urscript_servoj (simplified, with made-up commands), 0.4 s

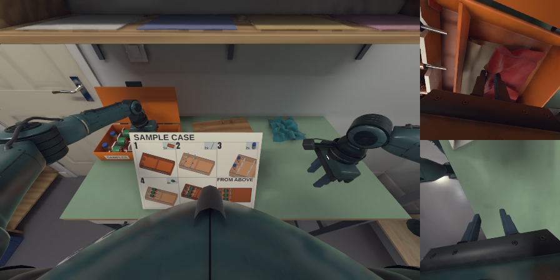R joints 62 84 -74 127 81 -82 -42, 328 -347 152, -1 1 -100, 99 -10 -1, 42. L joints 72 33 -91 50 93 -70 17, 582 290 38, -1 -13 -99, 4 -99 13, 19. Torso joints 470. Base. Head 0 48. Camera 108 0 576, 67 0 -74, 0 -100 0
right: servoj([1.0831, 1.4678, -1.2984, 2.2087, 1.4147, -1.4289, -0.7244])
right: rq_move(157)
left: servoj([1.2550, 0.5805, -1.5942, 0.8662, 1.6308, -1.2266, 0.2940])
left: rq_move(211)
set_torso([0.470])
set_base([0.000, 0.000, 0.0000])
set_head([-0.0001, 0.8369])

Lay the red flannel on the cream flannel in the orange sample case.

right: servoj([1.0843, 1.4687, -1.2975, 2.2097, 1.4159, -1.4301, -0.7244])
left: servoj([1.3318, 0.6131, -1.6549, 0.9292, 1.6334, -1.2631, 0.3199])
set_base([0.000, 0.000, 0.0001])
set_head([0.0009, 0.8369])
